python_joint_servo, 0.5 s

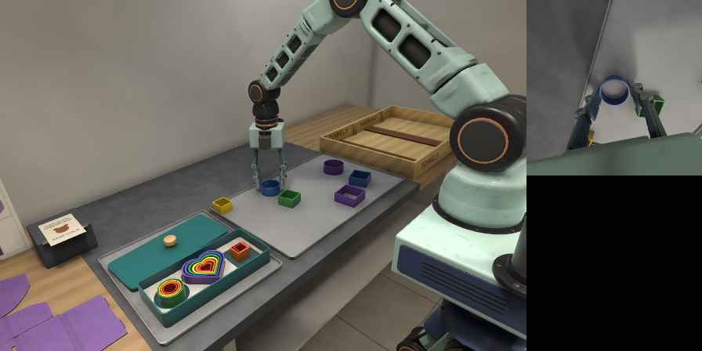R joints 6 48 7 87 -8 46 58, 590 -17 38, -1 0 -100, -81 -59 1, 59. Torso joints 400. Base. Camera -110 632 535, 67 -60 -44, -68 -73 -6
arm.servo_j([0.113, 0.843, 0.125, 1.513, -0.136, 0.803, 1.004])
arm.gripper.move(0.059)
torso.move(0.400)
base.move(0.000, 0.000, 0.000)

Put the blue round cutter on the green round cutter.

arm.servo_j([0.113, 0.783, 0.129, 1.513, -0.125, 0.864, 0.999])
arm.gripper.move(0.049)
